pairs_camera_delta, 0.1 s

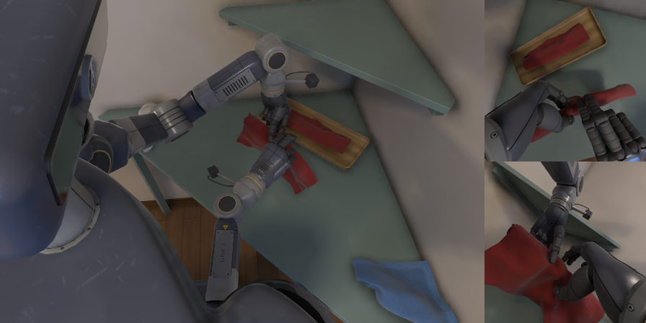R 114 -33 822, 54 -26 80, 39 -77 -51, 55, tips 15 12 124, 23 82 125, 6 82 125, -10 40 66, -21 39 59. L 88 -67 836, -22 94 28, -46 15 -88, 9, tips 16 -31 125, 24 -56 126, 7 -55 126, -10 -43 56, -22 -42 51. Base. Camera 776, -5 -59 -81

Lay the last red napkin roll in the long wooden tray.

R: position x=+1 y=+0 z=+2 rotation rx=+0.0 ry=+0.0 rz=+0.0 grip=+1 thumb thumb_x=+0 thumb_y=+0 thumb_z=+0 index index_x=+0 index_y=+0 index_z=+0 middle middle_x=+0 middle_y=+0 middle_z=+0 ring ring_x=+0 ring_y=+0 ring_z=-1 little little_x=+0 little_y=+0 little_z=-1 | L: position x=+0 y=+0 z=+0 grip=-9 thumb thumb_x=+1 thumb_y=-18 thumb_z=-6 index index_x=-1 index_y=+8 index_z=-3 middle middle_x=-1 middle_y=+9 middle_z=-4 ring ring_x=-1 ring_y=+0 ring_z=+0 little little_x=+1 little_y=+1 little_z=+0 | base forward=+0 left=+0 turn_left=+0.0
